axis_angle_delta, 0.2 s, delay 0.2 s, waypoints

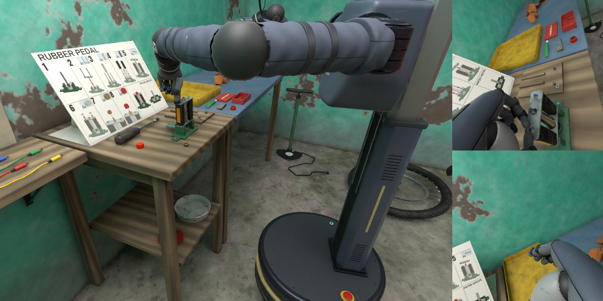R 512 -286 1089, 65 50 -57, 64 -76 7, 96, tips 15 -12 123, 21 106 124, 4 106 125, -13 107 122, -28 104 102. L 580 100 917, 0 0 -100, -35 94 0, 1, tips 17 -34 106, 19 -55 108, 7 -44 65, -10 -42 58, -22 -41 52. Base. Camera 271 870 1190, 16 -86 -48, -98 -20 3

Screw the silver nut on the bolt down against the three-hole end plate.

right position: 0.0 0.0 0.0
left position: -0.1 0.2 0.0; rotation: 0.01 0.01 1.00 29.3; gripper: 0.5; thumb: 0.0 0.4 0.0; index: 0.0 -0.4 -0.1; middle: 0.0 0.0 -0.1; ring: 0.0 0.0 0.0; little: 0.0 0.0 0.0
base: 0.1 0.0 0.0
